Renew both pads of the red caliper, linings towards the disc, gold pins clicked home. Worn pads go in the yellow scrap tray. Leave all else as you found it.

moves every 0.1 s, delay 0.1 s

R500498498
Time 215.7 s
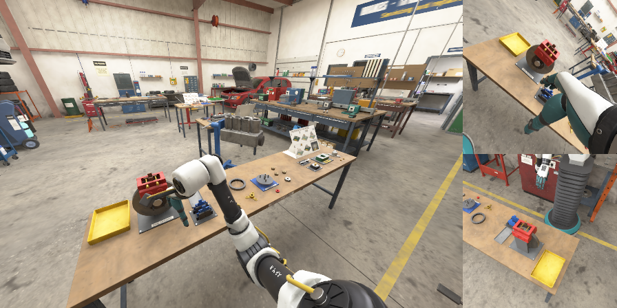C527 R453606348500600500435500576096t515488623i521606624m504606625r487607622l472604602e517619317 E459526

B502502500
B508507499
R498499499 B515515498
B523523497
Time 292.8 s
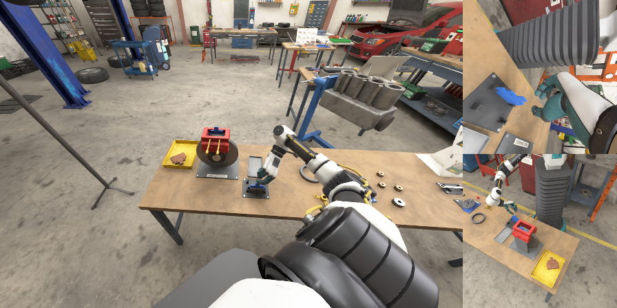C545 R533652362443582507492503400022t515528624i523565625m506565625r490540566l479539560e581596310 E465544

R498506499
R497512499500499500500
R497515499
R497518499500499500500
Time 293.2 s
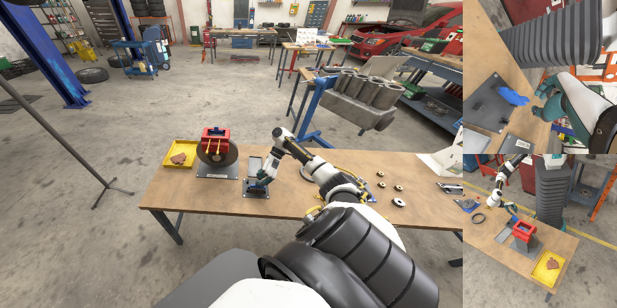C545 R533656362443582506493503400022t515528624i523565625m506565625r490540566l479539560e579599309 E465544

R498517499500499500500
R499515498
R499511498
R499507499
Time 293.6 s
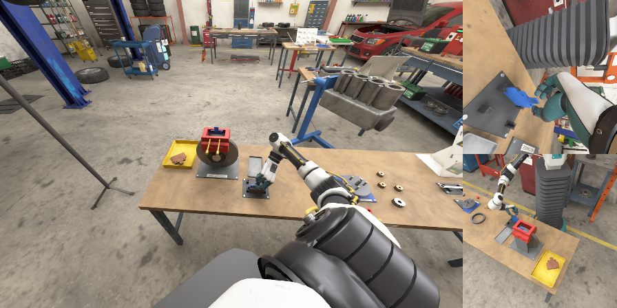C545 R532662362442582505494502400022t515528624i523565625m506565625r490540566l479539560e574604309 E465544

R500504499
R500501499
hold
hold
hold
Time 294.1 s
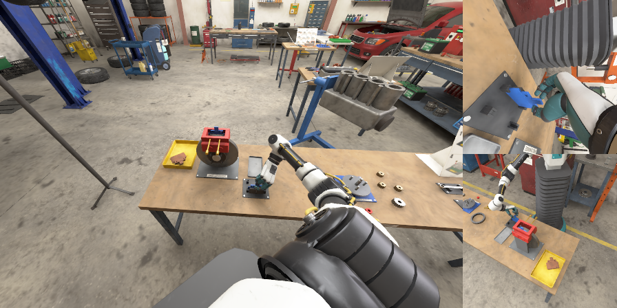C545 R532665362442582506494502400022t515528624i523565625m506565625r490540566l479539560e573605309 E465544

Rt500505500i500495500m500495500
hold
Rt500505500i500495500m500495500
Rt500505500i500495500m500495500
Rt500505500i500495500m500495500
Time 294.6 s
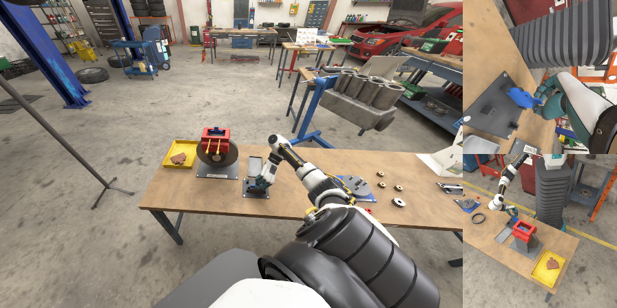C545 R532665362443582506494502400012t515533624i523560625m506560625r490540566l479539560e573605309 E465544

Rt500505500i500495500m500495500
Rt500505500i500495500m500495500
Rt500500499i500495500m500495500
Rt500504499i500498499m500499499
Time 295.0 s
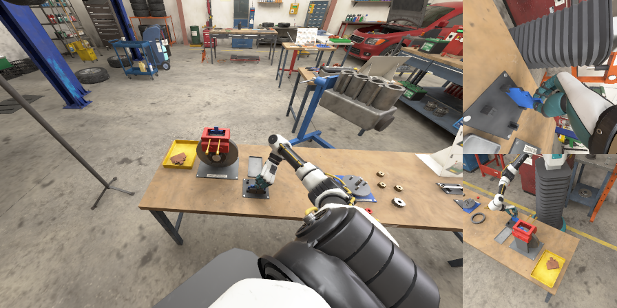C545 R532665362443582506494502400003t515537625i524555626m506555626r490540566l479539560e573605309 E465544

Rt501510497i499497498m500497498r500501498l500501498
Rt502516495i499496498m500496497r500500497l501500497
Ri498494498l501500497
Rt501514495i498492498m499493497r500500497l501500497
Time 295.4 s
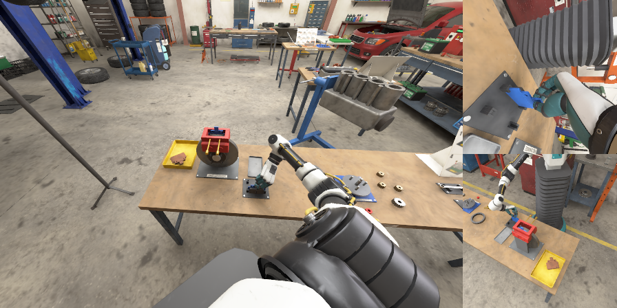C545 R532665362443582506494502400001t515539624i524554625m507554625r490540564l479539558e573605309 E465544

Ri498492497r500500497
R499497499r500500497l500500498
R499495499r500500497l500500498
R499491499
R500487499i499493497r500501497l500501498
